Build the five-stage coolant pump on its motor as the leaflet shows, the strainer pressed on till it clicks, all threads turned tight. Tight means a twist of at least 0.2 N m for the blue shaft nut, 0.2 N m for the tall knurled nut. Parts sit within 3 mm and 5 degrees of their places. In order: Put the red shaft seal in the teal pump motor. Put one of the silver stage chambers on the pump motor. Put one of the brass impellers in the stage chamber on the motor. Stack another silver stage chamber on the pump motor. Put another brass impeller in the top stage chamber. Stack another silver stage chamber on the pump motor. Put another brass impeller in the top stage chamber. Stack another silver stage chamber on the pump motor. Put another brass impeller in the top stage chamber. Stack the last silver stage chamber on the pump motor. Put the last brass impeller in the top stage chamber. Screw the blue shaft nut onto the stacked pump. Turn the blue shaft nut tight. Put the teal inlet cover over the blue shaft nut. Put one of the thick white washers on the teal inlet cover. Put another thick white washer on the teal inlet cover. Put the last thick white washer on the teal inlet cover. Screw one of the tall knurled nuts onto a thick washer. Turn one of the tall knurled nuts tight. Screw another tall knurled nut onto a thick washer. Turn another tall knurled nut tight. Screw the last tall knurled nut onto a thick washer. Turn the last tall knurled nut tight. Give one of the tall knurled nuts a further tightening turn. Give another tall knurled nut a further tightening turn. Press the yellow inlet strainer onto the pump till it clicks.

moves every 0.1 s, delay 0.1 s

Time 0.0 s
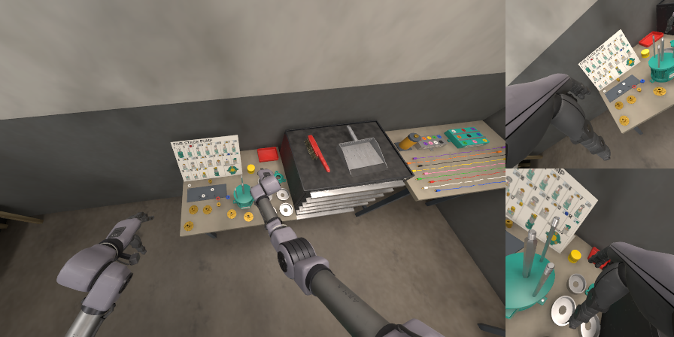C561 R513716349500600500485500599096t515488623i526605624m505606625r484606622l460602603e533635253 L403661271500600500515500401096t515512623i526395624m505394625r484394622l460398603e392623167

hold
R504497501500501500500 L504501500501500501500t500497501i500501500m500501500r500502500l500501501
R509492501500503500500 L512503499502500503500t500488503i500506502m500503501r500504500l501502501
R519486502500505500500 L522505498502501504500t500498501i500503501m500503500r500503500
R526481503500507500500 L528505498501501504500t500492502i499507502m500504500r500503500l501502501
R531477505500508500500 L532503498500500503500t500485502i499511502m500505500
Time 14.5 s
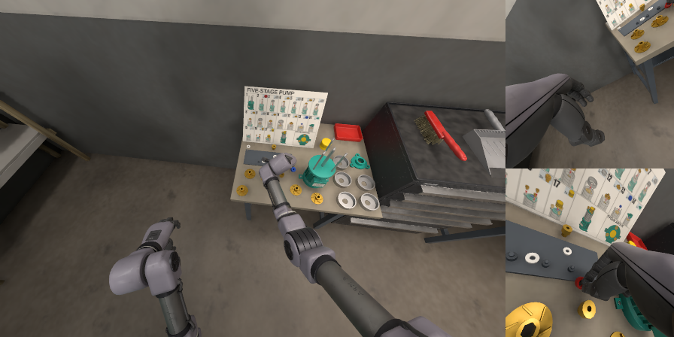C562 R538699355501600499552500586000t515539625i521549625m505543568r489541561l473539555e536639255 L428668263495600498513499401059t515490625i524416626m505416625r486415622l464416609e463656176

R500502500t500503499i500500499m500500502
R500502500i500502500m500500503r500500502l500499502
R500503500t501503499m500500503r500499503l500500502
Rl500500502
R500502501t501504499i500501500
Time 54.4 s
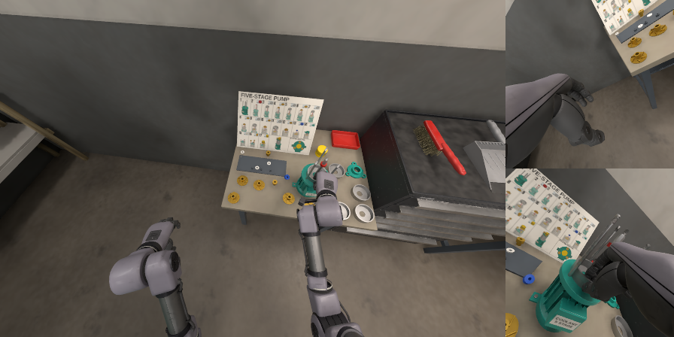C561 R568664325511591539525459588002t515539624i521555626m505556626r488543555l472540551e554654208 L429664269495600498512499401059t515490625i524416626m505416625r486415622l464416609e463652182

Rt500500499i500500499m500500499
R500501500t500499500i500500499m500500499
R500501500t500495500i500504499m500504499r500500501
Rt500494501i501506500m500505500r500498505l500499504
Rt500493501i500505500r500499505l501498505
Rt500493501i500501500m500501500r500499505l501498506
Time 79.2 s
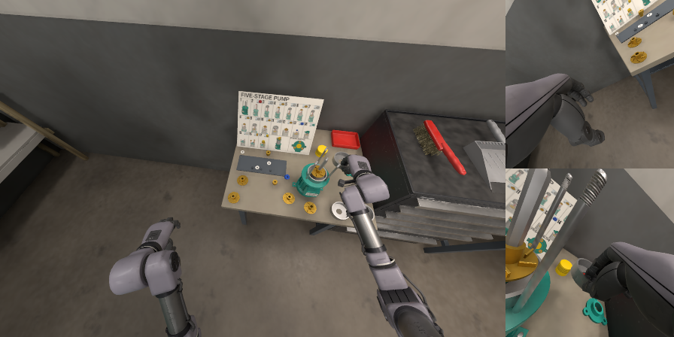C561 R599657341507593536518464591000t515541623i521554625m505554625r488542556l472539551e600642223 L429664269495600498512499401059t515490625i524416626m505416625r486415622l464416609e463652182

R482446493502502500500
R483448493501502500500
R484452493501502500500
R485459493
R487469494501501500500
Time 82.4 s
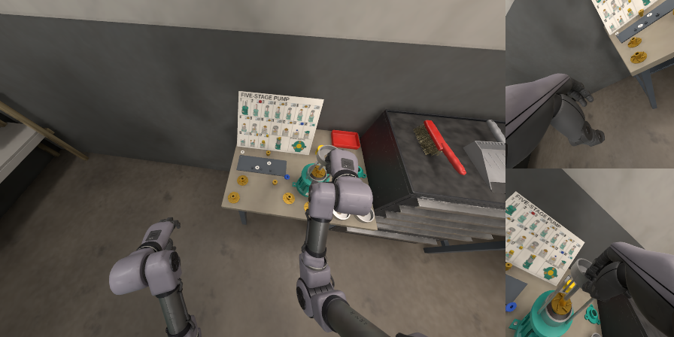C561 R567629326512591540524458588000t515541623i521554625m505554625r488543555l472540551e546651228 L429664269495600498512499401059t515490625i524416626m505416625r486415622l464416609e463652182

R500503500
hold
hold
hold
R500506500t506534481i498479489
R500513500500500500500
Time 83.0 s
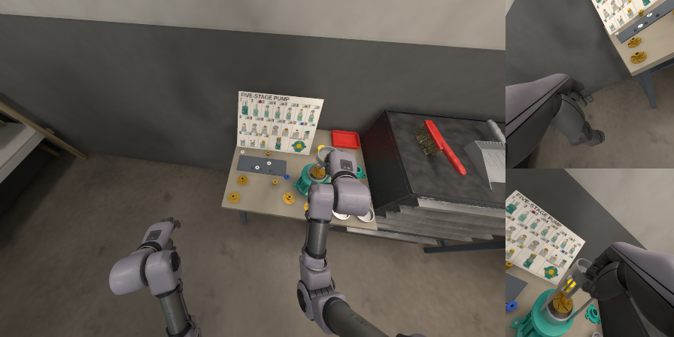C561 R567630326512591540524458588000t515541623i521554625m505554625r488543555l472540551e546651228 L429664269495600498512499401059t515490625i524416626m505416625r486415622l464416609e463652182

R500522500
R501526500
R500530500
R500530500
R500526500
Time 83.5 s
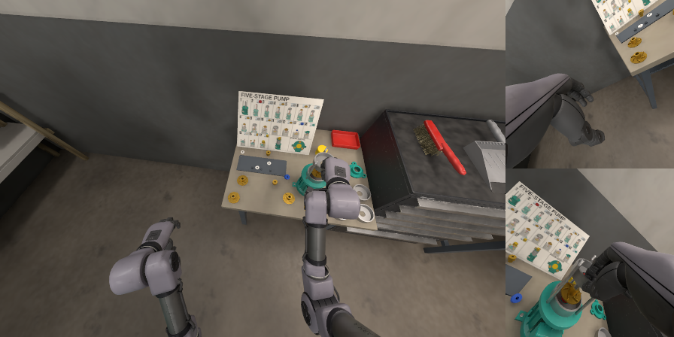C561 R567644326512591539524459588000t515540623i521554625m505554625r488543555l472540551e550653217 L429664269495600498512499401059t515490625i524416626m505416625r486415622l464416609e463652182

R501521500
R500514500
R500509500
R500504500
hold
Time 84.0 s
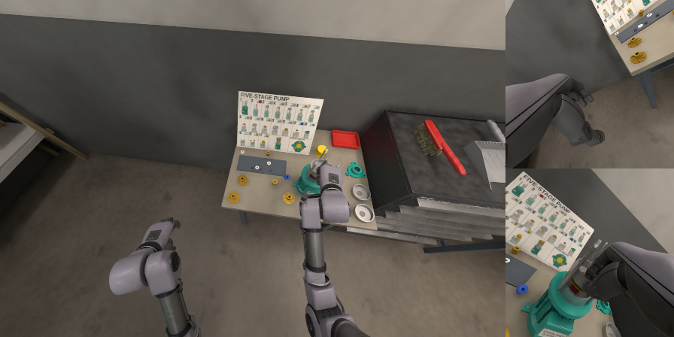C561 R567653326512591539524459588000t515540623i521554625m505554625r488543555l472540551e551653213 L429664269495600498512499401059t515490625i524416626m505416625r486415622l464416609e463652182

hold
hold
R500500500
R500501500
R500503500
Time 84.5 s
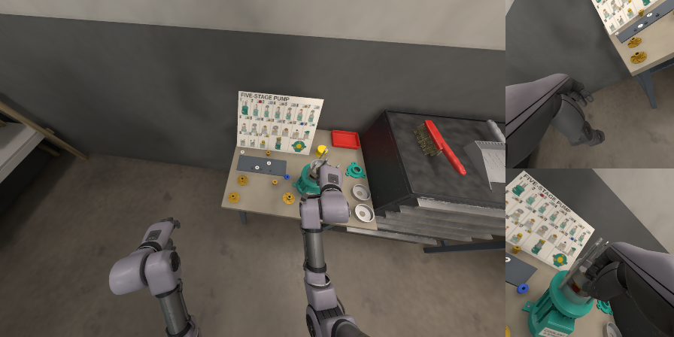C561 R568653326512591539524459588000t515540623i521554625m505554625r488543555l472540551e552653212 L429664269495600498512499401059t515490625i524416626m505416625r486415622l464416609e463652182

R500503500
R500504500
R500504500
R500499500
hold
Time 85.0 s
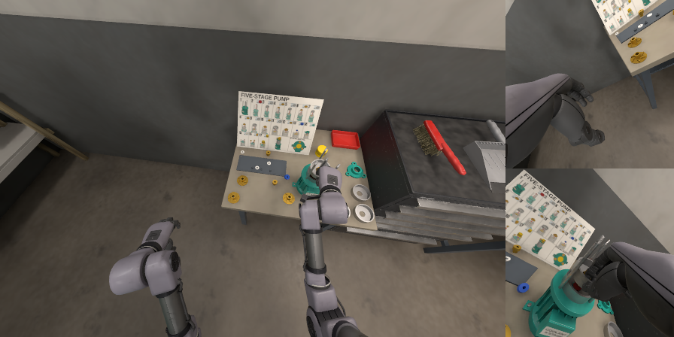C561 R567654326512591540524458588000t515540624i521554625m505553625r488543555l472540551e552653212 L429664269495600498512499401059t515490625i524416626m505416625r486415622l464416609e463652182

hold
hold
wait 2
Rt503527487i499484492m500483490
Rt501509497i500494498m500494497
Rt500499500i500501500m500501500
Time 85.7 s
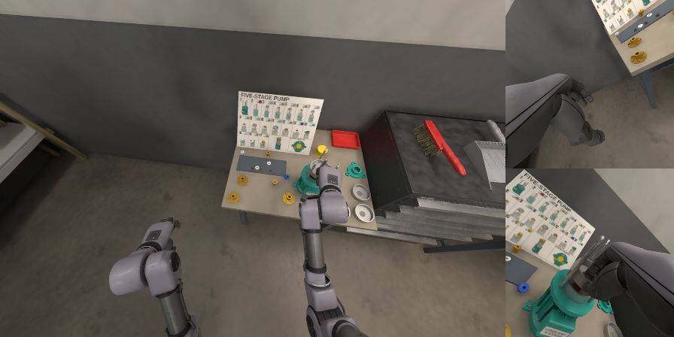C561 R568654326512591539524459588000t515540624i521554625m505553625r488543555l472540551e552653212 L429664269495600498512499401059t515490625i524416626m505416625r486415622l464416609e463652182

R500500500
hold
Rt500500499i500500499m500500499
Rt500498499i500502499m500502499
Rt500495500i501505500m500506499r500499503l500499502
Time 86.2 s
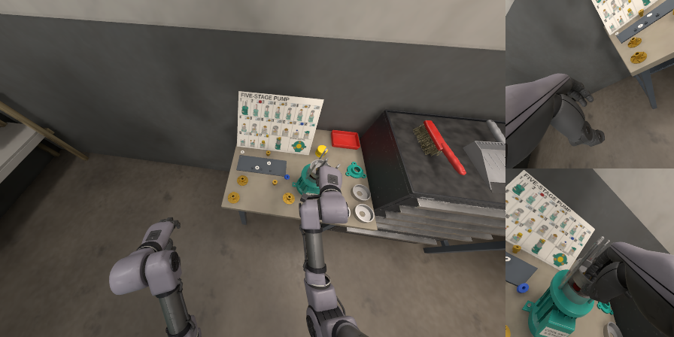C561 R568654326512591540524458588005t515537623i521557625m505556625r488543555l472540551e552653212 L429664269495600498512499401059t515490625i524416626m505416625r486415622l464416609e463652182

Rt500495501i501506501r500497506l500499504
Rt500497501i500503501m500503501r500498507l500499504
R500499500r500499506l500499505
R500493500i500499500r500500504l500499504
R500486500r500500503l500499503
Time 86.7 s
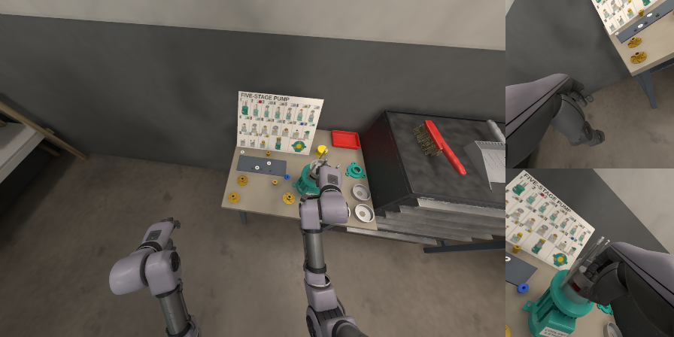C561 R568653326512591540524458588014t515532624i522562625m505561626r489540564l473538558e551653212 L429664269495600498512499401059t515490625i524416626m505416625r486415622l464416609e463652182

R500478500l500500502
R499472501l500500501
R499466501
R500463500
R501465500
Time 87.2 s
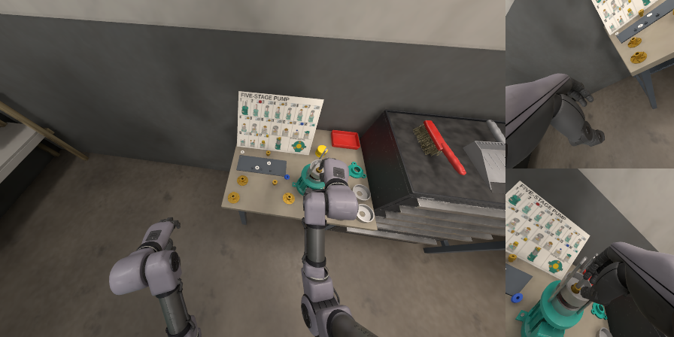C561 R567638326512591540524458588014t515533624i522561625m505561626r489540566l473538559e548652221 L429664269495600498512499401059t515490625i524416626m505416625r486415622l464416609e463652182

R500471500
R500480500
R500487500
R500493500
hold
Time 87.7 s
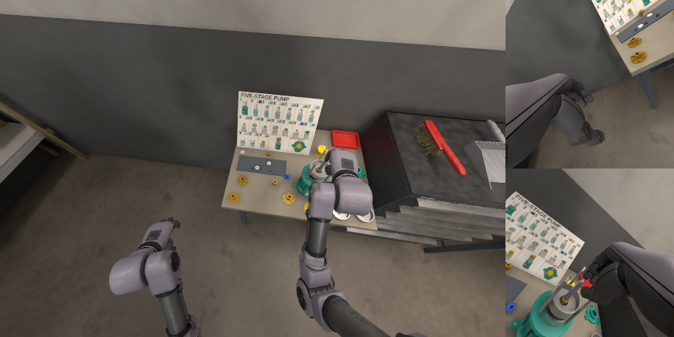C561 R567628326512591540524458588014t515533624i522561625m505561626r489540566l473538559e546651229 L429664269495600498512499401059t515490625i524416626m505416625r486415622l464416609e463652182

hold
hold
Rt500499501i500502501m500499499
Rt500490502i501513503m500493494
Rt500474502i503528502m500482476
Rt500463499i503536499m500485462
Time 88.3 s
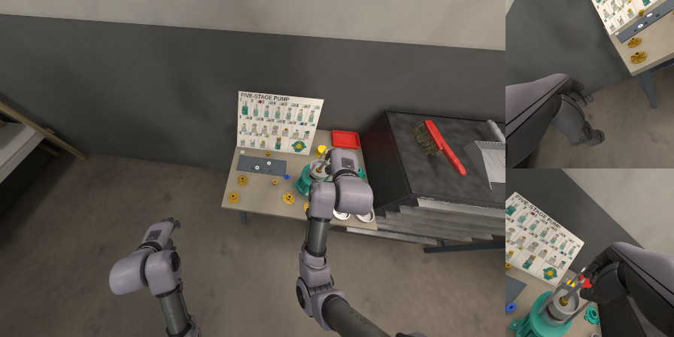C561 R567628326512591540524458588027t515521627i523576628m505551615r489540566l473538559e546651230 L429664269495600498512499401059t515490625i524416626m505416625r486415622l464416609e463652182

Rt500467496i503529496m500494462
Rm500499478
Rm500499491
Rm500500495
hold
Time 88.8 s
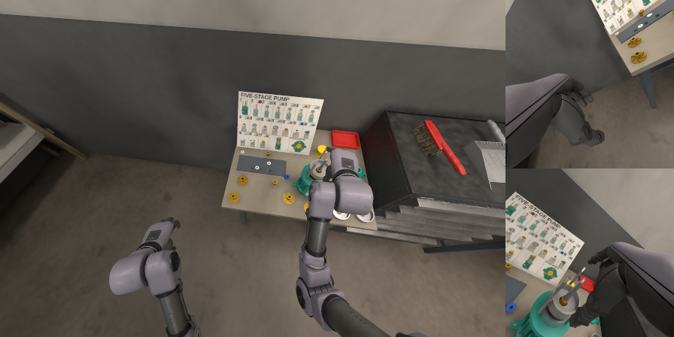C561 R567628326512591540524458588069t515489623i526602625m505543576r489540566l473538559e546651229 L429664269495600498512499401059t515490625i524416626m505416625r486415622l464416609e463652182

hold
hold
R504501499499502501500t500503501i500501500
R508502498498505501500t501511502i500497500
R512503496497508502500t500514501i499493500
R515505495497510503500t500514501i499491500
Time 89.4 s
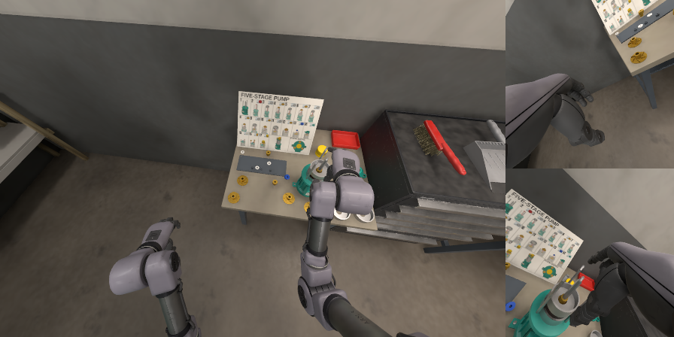C561 R570628325513592537529460587062t515495624i525600626m505544574r489540566l473538559e548651230 L429664269495600498512499401059t515490625i524416626m505416625r486415622l464416609e463652182

R519506494496512504500t500512500i499490500
R521507494496513504500t500511500i499490500
R518506494496512504500t500511500i499490500
R514508494497511504500t500511500i499490500
R510512495497510503500t500509500i499490500
